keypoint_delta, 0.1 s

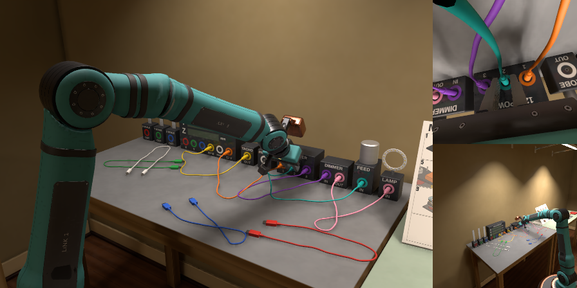R 229 517 1201, 42 72 56, -80 0 60, 21. Camera 561, -1 34 94, 100 3 0

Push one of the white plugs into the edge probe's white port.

R499499498500499501500499501
